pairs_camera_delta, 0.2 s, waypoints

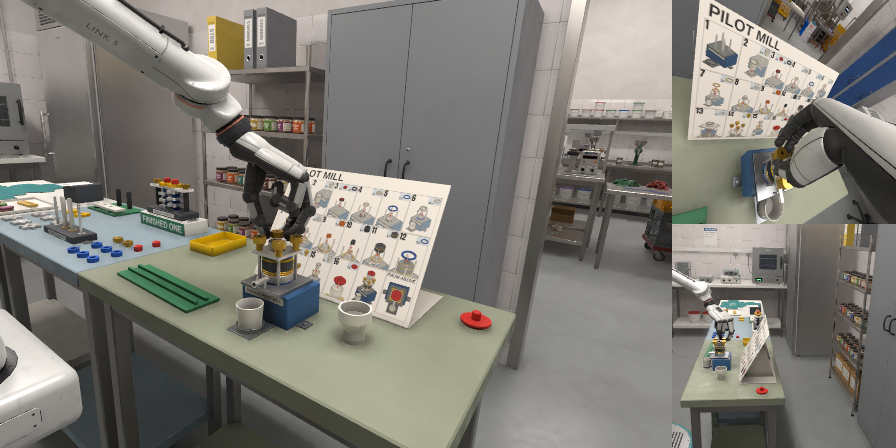R -118 12 763, -5 97 24, 94 -4 34, 22, tips 21 45 176, 33 88 178, 9 88 177, -14 59 80, -31 60 72. Base. Camera 371, 5 -97 -25

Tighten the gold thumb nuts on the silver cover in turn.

position x=+0 y=+0 z=+0 rotation rx=+1.0 ry=-9.7 rz=-2.4 grip=-1 thumb thumb_x=+0 thumb_y=+0 thumb_z=+0 index index_x=+0 index_y=-1 index_z=+0 middle middle_x=+0 middle_y=-1 middle_z=+0 ring ring_x=+0 ring_y=+0 ring_z=+0 little little_x=+1 little_y=+0 little_z=+0 | base forward=+0 left=+0 turn_left=+0.0
